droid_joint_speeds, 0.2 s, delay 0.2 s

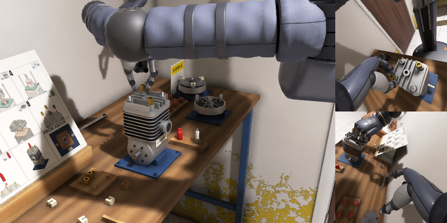R joints 107 57 -113 75 131 -60 -55, 601 -326 1092, 0 0 -100, 48 88 0, 96, tips 15 -12 123, 24 104 125, 7 106 125, -10 40 66, -21 39 59. L joints 85 6 -90 63 123 -84 -87, 494 -63 1019, 1 1 -100, 78 63 1, 19, tips 15 -30 124, 24 -63 126, 6 -64 125, -10 -41 66, -22 -40 60. Torso joints 755. Base. Camera 176 841 1380, 24 -88 -42, -97 -25 -1

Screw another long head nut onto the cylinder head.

[0.01, 0.00, 0.00, -0.01, 0.00, -0.02, 0.00, 0.00, 0.000, 0.000, 0.000, 0.000, 0.000, 0.000, 0.000, 0.000, 0.000, 0.000, 0.000, 0.000, 0.000, 0.000, 0.000, 0.43, 0.38, -0.60, 0.89, -0.60, 1.31, 2.11, 0.80, 0.000, 0.000, 0.000, 0.000, 0.000, 0.000, 0.000, 0.000, 0.000, 0.000, 0.000, 0.000, 0.000, 0.000, 0.000, -0.008, 0.000, 0.000, 0.00]
